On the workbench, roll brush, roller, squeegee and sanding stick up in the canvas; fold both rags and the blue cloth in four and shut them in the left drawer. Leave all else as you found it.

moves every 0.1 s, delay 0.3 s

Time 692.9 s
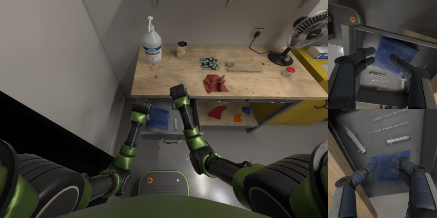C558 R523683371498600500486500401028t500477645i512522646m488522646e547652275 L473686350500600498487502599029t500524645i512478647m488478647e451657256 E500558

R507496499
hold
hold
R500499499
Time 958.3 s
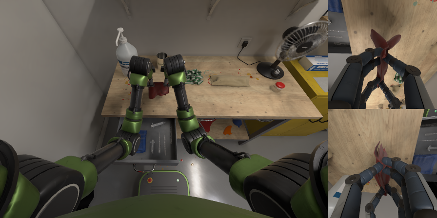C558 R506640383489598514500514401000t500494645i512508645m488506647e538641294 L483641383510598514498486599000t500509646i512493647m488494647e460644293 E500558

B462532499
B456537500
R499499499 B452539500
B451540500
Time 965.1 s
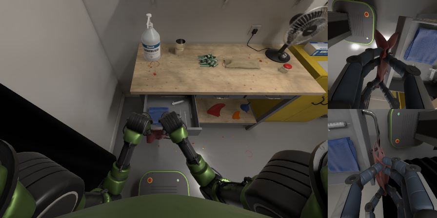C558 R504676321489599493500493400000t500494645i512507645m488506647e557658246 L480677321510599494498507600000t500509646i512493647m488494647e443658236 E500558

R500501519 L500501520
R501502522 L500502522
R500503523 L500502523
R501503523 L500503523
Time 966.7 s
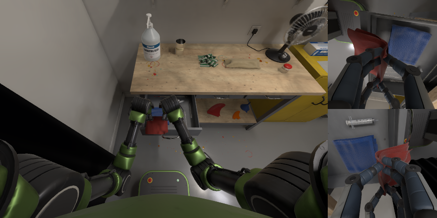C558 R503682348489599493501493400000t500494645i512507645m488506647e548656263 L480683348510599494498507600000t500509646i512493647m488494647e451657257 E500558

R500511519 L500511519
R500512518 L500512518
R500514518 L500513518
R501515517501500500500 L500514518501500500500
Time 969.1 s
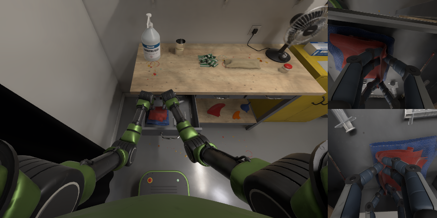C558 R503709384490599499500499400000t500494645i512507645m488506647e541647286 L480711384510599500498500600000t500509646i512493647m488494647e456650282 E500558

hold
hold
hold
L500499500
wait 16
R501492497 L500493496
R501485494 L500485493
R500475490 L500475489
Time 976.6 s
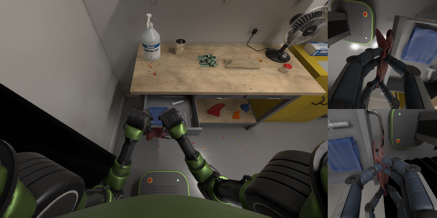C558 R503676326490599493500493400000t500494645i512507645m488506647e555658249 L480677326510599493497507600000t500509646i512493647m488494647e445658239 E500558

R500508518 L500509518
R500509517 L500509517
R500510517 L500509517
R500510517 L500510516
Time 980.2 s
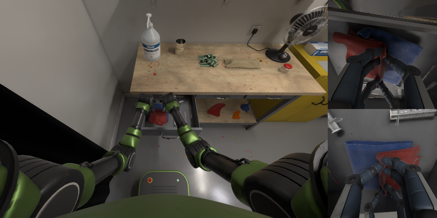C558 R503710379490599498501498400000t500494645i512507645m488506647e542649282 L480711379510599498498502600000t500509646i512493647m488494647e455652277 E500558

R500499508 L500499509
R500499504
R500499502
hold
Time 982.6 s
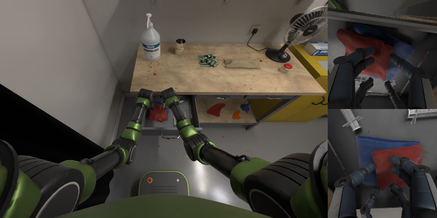C558 R503706386490599500501500400031t500475645i512523647m488524647e541646288 L480707386510599500498500600028t500523645i512477646m488478646e456649284 E500558

R500463487 L500462487
R501460486 L500460486
R501462487 L500463486
R501468488 L500468489
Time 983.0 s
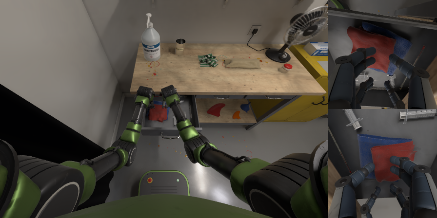C558 R503697384490599500501501400030t500476645i512523647m488523647e541647286 L480699384510599500498500600028t500523645i512478646m488478646e456650282 E500558

R500480492 L500480492
R500490496
hold
hold
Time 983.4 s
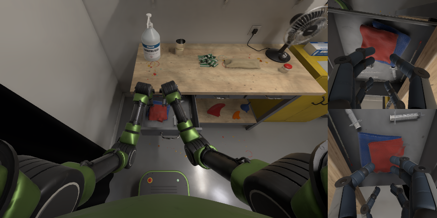C558 R503684380489599501501501400030t500476645i512523647m488523647e541648284 L480686380510599501498500600030t500524646i512477646m488477647e455651280 E500558

hold
R502491497 L501491498501500500500
R503482496501501499500 L501482497
R506470495502502499500 L501471496502499501500
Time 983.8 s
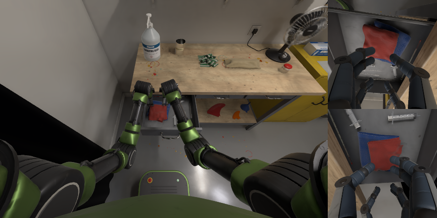C558 R503682379490599500501500400030t500476645i512523647m488523647e541648284 L480684379510599500498500600030t500524646i512477646m488477647e456651280 E500558

R509463496503503499500 L501464496502499501500
R513459500503504499500 L502460498503498502500
R516460505503505498500 L503459501503498502500
R518464513503505498500 L505462509503498501500
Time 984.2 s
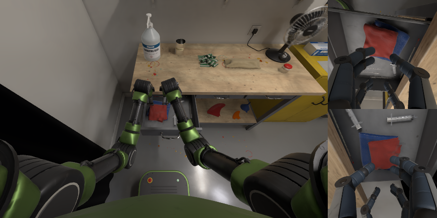C558 R504677378490600501500501400030t500476645i512523647m488523647e541648284 L480679378510599501497499600030t500524646i512477646m488477647e456651280 E500558

R519469521502505499500 L506466517503498501500
R519474528502505499500 L508471525
R519479532502505499500 L509476528502498501500
R518484531502504499500 L508481528
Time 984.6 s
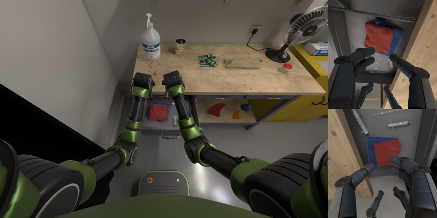C558 R509663380492600506494505400030t500476645i512523647m488523647e541647287 L481665379508600505495495600030t500524646i512477646m488477647e458649284 E500558

R516487527502503499500 L507485525502499501500
R512491521 L506489520
R508494515 L505492514
R505497509501501500500 L503495508
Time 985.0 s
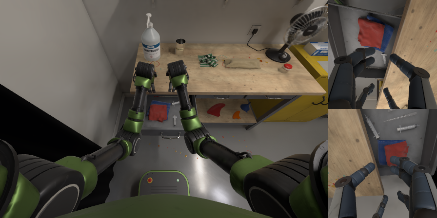C558 R516656391493599508489507401030t500476645i512523647m488523647e541641295 L484656388507599508493493600030t500524646i512477646m488477647e461643293 E500558

L501497503501499500500
L500499500
hold
hold
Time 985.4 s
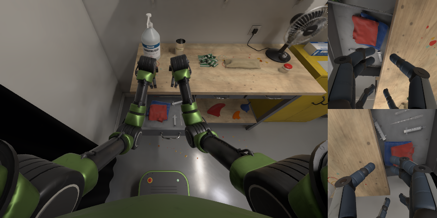C558 R519653397494599509487509401030t500476645i512523647m488523647e541638300 L485653395506599509493492599030t500524646i512477646m488477647e462639298 E500558

hold
hold
B502496500
B507490500
B512482500
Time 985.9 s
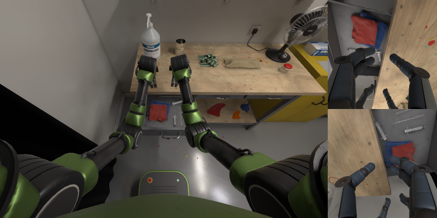C558 R520653398494599510486509401030t500476645i512523647m488523647e542638300 L485653395506599509492491599030t500524646i512477646m488477647e463639298 E500558

B517475500
B522468500
B526462500
B529457501
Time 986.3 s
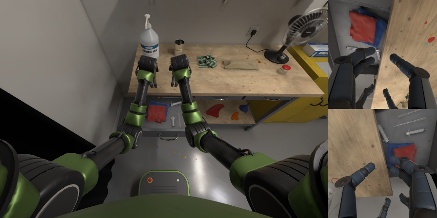C558 R520653398494599510487509401030t500476645i512523647m488523647e542638300 L486653396507599509492491599030t500524646i512477646m488477647e463639299 E500558

B532453501
B534449500
B536446500
B538444500
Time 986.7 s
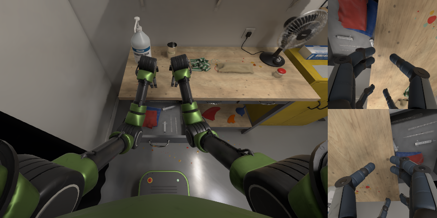C558 R520653398494599510486509401030t500476645i512523647m488523647e539638299 L486653395506599509492491599030t500524646i512477646m488477647e460639297 E500558

B539443500
R501499499 B539442500
B538443501
B537445501
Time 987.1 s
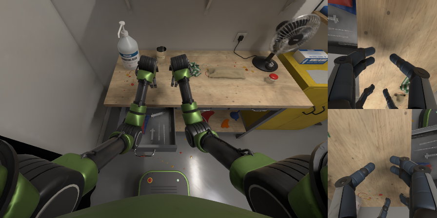C558 R520653398494599510487509401030t500476645i512523647m488523647e538638298 L485653395506599509492491599030t500524646i512477646m488477647e459639297 E500558

B535448500
B533451500
B530456500
B526461501
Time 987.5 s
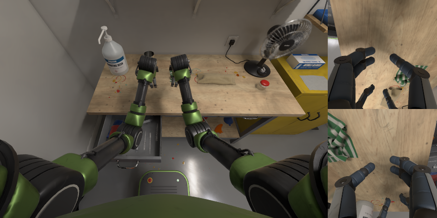C558 R519653397494599510487509401030t500476645i512523647m488523647e538638298 L485653395506599509492491599030t500524646i512477646m488477647e459639296 E500558

B522466500
B519472500
B514480500
B509487500
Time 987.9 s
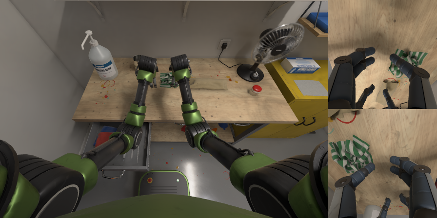C559 R519654397494599510487509401030t500476645i512523647m488523647e539638298 L485653394506599509492491599030t500524646i512477646m488477647e460639296 E500558

hold
hold
hold
hold
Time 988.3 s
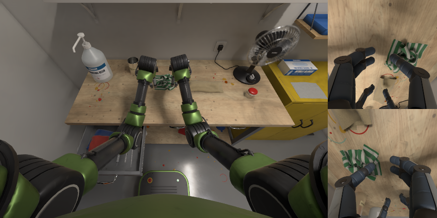C559 R519653397494599510487509401030t500476645i512523647m488523647e540638299 L485653394506599509492491599030t500524646i512477646m488477647e461640297 E500558

hold
hold
R502510502499499500500t500505500i500495500m500495500 L503510503499501501500t500495500i500505500m500505500
R502519503498497499500 L504519505498503501500
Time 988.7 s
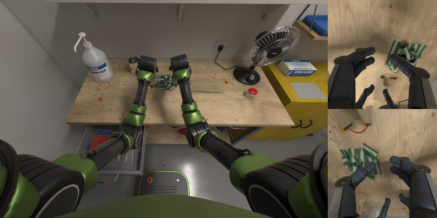C558 R520653398494599510487509401030t500476645i512523647m488523647e542638300 L486653395506599509492491599030t500524646i512477646m488477647e463640299 E500558

R502526505497496498500t500505500i500495500m500495500 L505526507497504502500t500495500m500505500
R502528507497496498500t500504499i500497499m500497499 L506528509498504502500t500496499i500503499m500503499
R502528508498496499500t500512495i500490497m500490497 L506529510498504501500t500488495i500509497m500509497
R502528509498496499500t500501500i500499500m500499500 L505529511498504501500t500500501i500501500m500501500
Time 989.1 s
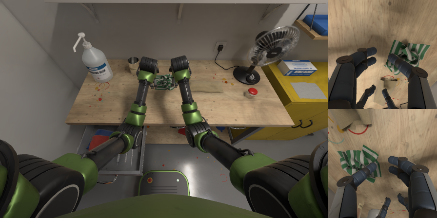C558 R520657398495600508489507401022t500480645i512520647m488519647e542638300 L486657396506600507494493600022t500520646i512481646m488481647e463639299 E500558

R501527509498496499500t500497501 L504528511497504501500t500503501
R500527510497496498500 L503527512497504501500
R500526510497495498500t500497501 L502527512497504500500
R499524511497495499500 L502526513498504500500
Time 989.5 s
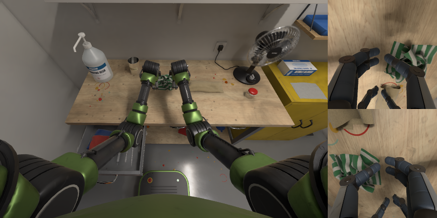C558 R521668402496600504494504400011t500486644i512514646m488514646e543638301 L488668400504600504499496600012t500514644i512486645m488486646e463638300 E500558

R499518511498496499500 L502519511499503500500
R499510510500497500500 L501511510
R499504509500498500500 L501504509
R499502508501498500500 L501502509
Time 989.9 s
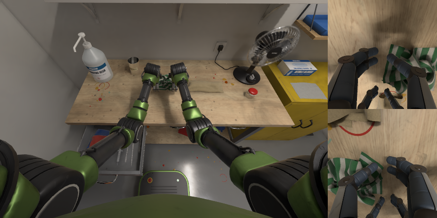C558 R521677405498600500499500400017t500482645i512517646m488516646e542635304 L489678405503600500504500600017t500518645i512483646m488484646e464635304 E500558

R499500509 L501501509
R499501509500498500500 L501501509
R499501510500499500500 L500501509
R499501510 L501500510
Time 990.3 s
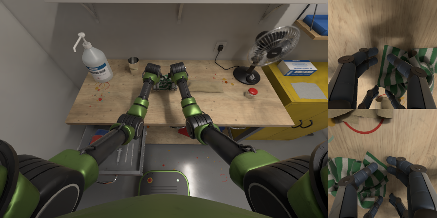C558 R520679409498600500502500400017t500482645i512517646m488517646e542632307 L489680409503600500505500600017t500518645i512483646m488484646e464632307 E500558

R499501509 L500500509
R499500508 L500499509
R500500505 L500499506
hold
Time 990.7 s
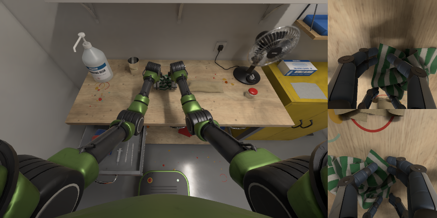C558 R520680413498600500503500400017t500482645i512517646m488517646e541629310 L490681412503600500505500600017t500518645i512483646m488484646e465629310 E500558

hold
hold
hold
hold
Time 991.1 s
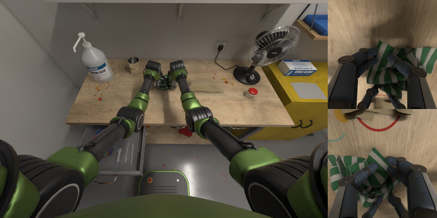C558 R520680415498600500503500400017t500482645i512517646m488517646e541626313 L490681415503600500505500600017t500518645i512483646m488484646e465626313 E500558

R499499498 L499499498
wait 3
R501501501 L498500501
R502503503 L496502503
hold
R501501501 L498501501
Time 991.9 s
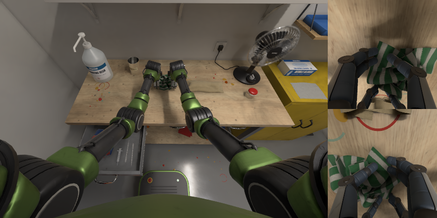C558 R519680415498600500503500400017t500482645i512517646m488517646e541626313 L490681414503600500505500600017t500518645i512483646m488484646e465626312 E500558

hold
R500499499
hold
hold
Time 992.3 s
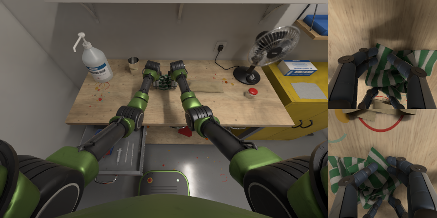C558 R520681416498600500503500400017t500482645i512517646m488517646e541625314 L489681415503600500505500600017t500518645i512483646m488484646e465625313 E500558

hold
R500500499 L500500499
hold
R500501499 L500501498
L500501498
R500502499 L500502498
R500503499 L500502499
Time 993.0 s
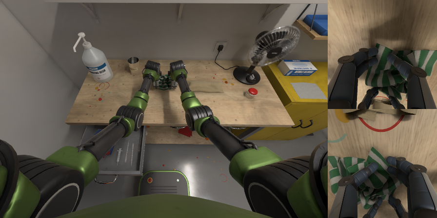C558 R520682416498600500503500400017t500482645i512517646m488517646e541625314 L489682416503600500505500600017t500518645i512483646m488484646e465625314 E500558

hold
L500502499i500499501
R500503499m500501501 Lt500500501m500499500
hold
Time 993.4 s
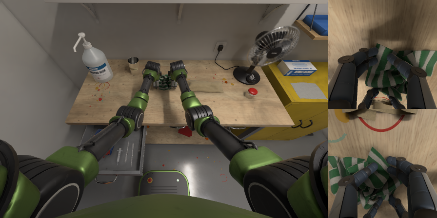C558 R520682417498600500503500400017t500482645i512517646m488517646e541625315 L489682416503600500505500600017t500518645i512484646m488484646e465625314 E500558

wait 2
Rt500504500i500496500m500498501 Lt500496500i500503500m500504500
Rm500496501 Lt500495500i500505500
Rt500505500i500495500 Lt500494500m500505500
Rt500505500i500495500m500496500 Lt500495500i500504500m500505500
Rt500505500i500495500m500496500 Lt500495500i500504500m500505500
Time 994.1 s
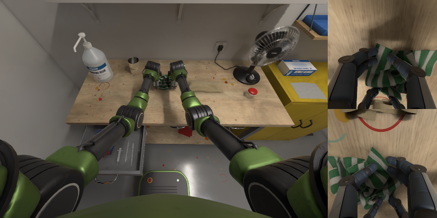C558 R520682417498600500503500400016t500483645i512516646m488516646e541625315 L489682416503600500505500600016t500517646i512484646m488484646e465625314 E500558

Rt500505500i500495500m500496501 Lt500495500i500505500m500505500
Rt500505500i500495500 Lt500495500m500505500
Rt500505500i500495500m500497501 Lt500495500i500505500m500505500
Rt500505500i500495500m500496500 Lt500495500i500504500m500505500
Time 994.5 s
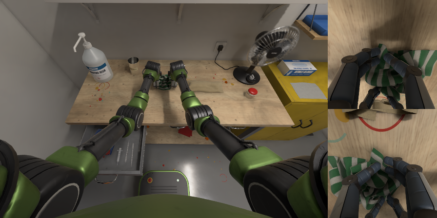C558 R520682417498600500503500400005t500489645i512510647m488511646e541625315 L489682416503600500505499600004t500511646i512488646m488489647e465625314 E500558

Rt500506499i500494499m500495500 Lt500495500i500505500m500505500
Rt500501499i500493499m500495500 Li500505500m500506500
Rt500509496i500492497m500495498 Li500506500
Rt500521488i500483491m500486493 Lt500492497i500505498m500507497
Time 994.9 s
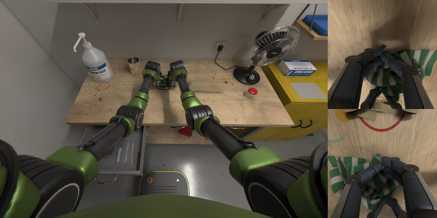C558 R520682417498600500503500400000t500492646i512507648m488509647e541625315 L489682416503600500505499600000t500505646i512493647m488494647e465625314 E500558

Rt500532480i500475485m500478488 Lt500479488i500515492m500516491
Rt500531479i500473484m500477487 Lt500469479i500523486m500525485
Ri500477486 Lt500468476i500525484m500527483
Rt500527481m500480489 Lt500470478i500524485
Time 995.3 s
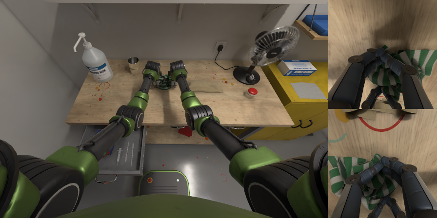C558 R520682417498600500503500400000t500495645i512505648m488505646e541625315 L489682416503600500505499600000t500505647i512496648m488496648e465625315 E500558

Lt500476482i500521488m500521487
Lt500482487i500516491m500515491
Lt500483487
hold
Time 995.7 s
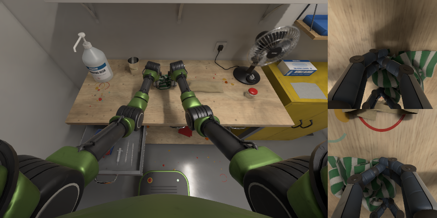C558 R520682417498600500503500400000t500498643i512502646m488503644e541625314 L489683416503600500505500600000t500491639i512505642m488508642e465625314 E500558

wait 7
R500500498 L500497499
R500497498 L500495499
R500494498 L500492499
R500490498 L500490499
R500486498 L499486498
R500483498 L499483498
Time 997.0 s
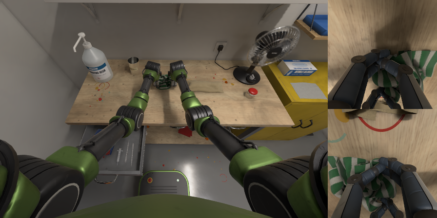C558 R520682416498600500503500400000t500498643i512502646m488503644e541625314 L489682416503600500505500600000t500490639i512506642m488508642e465625314 E500558

R500481499 L500480498
R500480499 L500480499
R500485499 L500485499
hold
